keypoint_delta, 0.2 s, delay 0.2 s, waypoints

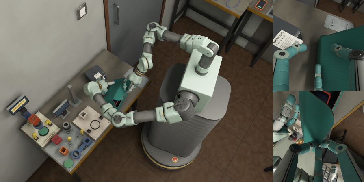R 5 1470 812, -48 80 -37, 79 20 -58, 8, tips 0 -11 146, 11 7 147, -10 6 147. L -129 1542 896, 36 74 57, 88 -47 6, 68, tips 0 42 147, 36 -21 147, -36 -22 147. Base. Camera 1647, 4 88 48, 100 -5 0

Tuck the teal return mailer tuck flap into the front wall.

R510525503483481493475485501t500500501i498494498m501498499 L500500500496503499504499499t500500500i500500500m497504500 B500500500
